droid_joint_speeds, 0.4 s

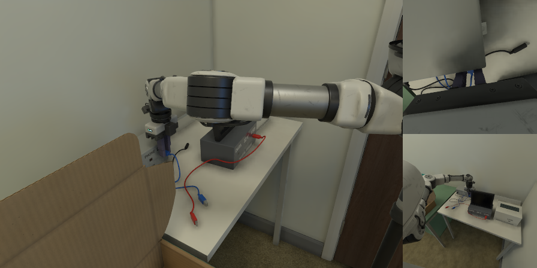R joints -21 96 107 74 -100 -75 -37, 838 -159 50, 1 -1 -100, -24 -97 0, 16. Torso joints 628. Base. Camera 456 534 520, 30 -83 -46, -95 -31 -4

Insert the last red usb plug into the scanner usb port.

[0.00, 0.01, -0.01, 0.00, -0.01, -0.02, 0.00, 0.76, 0.000, 0.000, 0.000, 0.000]
